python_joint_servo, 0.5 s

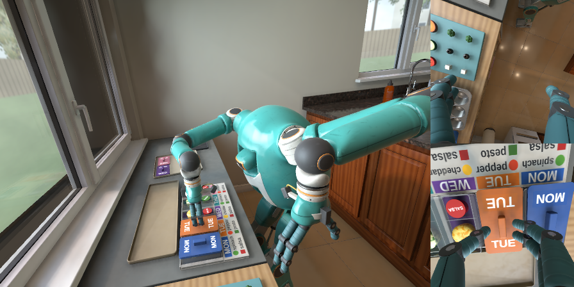R joints 104 17 -66 86 79 -96 15, 428 118 76, 0 2 -100, 27 96 2, 37, tips 0 -29 146, 12 25 147, -12 25 147. L joints 90 143 -73 130 -66 79 -168, 252 483 192, -1 2 -100, -100 -5 1, 126, tips 0 83 141, 12 -82 142, -12 -82 142. Torso joints 409. Base. Camera 551 765 604, -30 -89 -34, -93 35 -9
right.servo_j([1.813, 0.299, -1.155, 1.503, 1.387, -1.669, 0.258])
right.gripper.move(0.037)
right.move_thumb(0.000, -0.029, 0.146)
right.move_index(0.012, 0.025, 0.147)
right.move_middle(-0.012, 0.025, 0.147)
left.servo_j([1.575, 2.498, -1.272, 2.274, -1.152, 1.371, -2.928])
left.gripper.move(0.126)
left.move_thumb(0.000, 0.083, 0.141)
left.move_index(0.012, -0.082, 0.142)
left.move_middle(-0.012, -0.082, 0.142)
torso.move(0.409)
base.move(0.000, 0.000, 0.000)

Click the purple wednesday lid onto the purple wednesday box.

right.servo_j([1.804, 0.552, -1.068, 1.743, 1.487, -1.747, 0.442])
right.gripper.move(0.024)
right.move_thumb(0.000, -0.021, 0.144)
right.move_index(0.012, 0.019, 0.145)
right.move_middle(-0.012, 0.020, 0.145)
left.servo_j([1.577, 2.502, -1.269, 2.273, -1.149, 1.373, -2.930])
left.move_index(0.012, -0.083, 0.141)
left.move_middle(-0.012, -0.083, 0.142)
torso.move(0.408)
